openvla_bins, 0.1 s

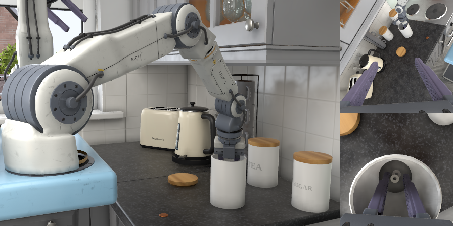R 170 201 1053, 4 93 37, 98 3 -17, 29. L -292 -278 1111, 73 68 5, -43 51 -75, 80. Camera 1310, 1 -99 -14

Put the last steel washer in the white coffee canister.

128 118 126 140 128 128 92 128 128 128 128 128 128 255
